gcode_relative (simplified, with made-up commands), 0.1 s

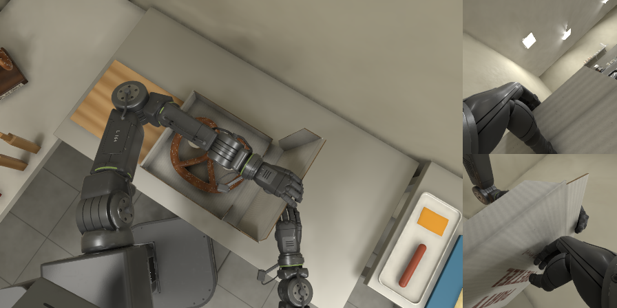R 467 157 231, 6 73 -68, 5 68 73, 16, tips 13 25 104, 18 53 106, 4 53 105, -11 54 102, -23 56 92. L 492 170 360, 61 -56 -57, -42 38 -82, 39, tips 5 13 101, 18 -39 103, 4 -38 102, -9 -36 98, -19 -41 89. Base. Camera 335 149 1153, 4 20 -98, 99 -17 0

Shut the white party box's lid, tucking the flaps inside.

T1 G91 G1 X-0.9 Y1.8 Z-0.5 A0.2 B0.0 C0.3 S6.6
T1 M100 (thumb) 0.0 1.2 0.0
T1 M100 (index) 0.0 -1.5 0.0
T1 M100 (middle) 0.4 -1.7 0.0
T1 M100 (ring) 0.0 -1.5 0.0
T1 M100 (little) 0.0 -1.7 0.0
T2 G91 G1 X-1.6 Y1.5 Z-0.5 A-2.5 B-2.8 C0.1 S37.2
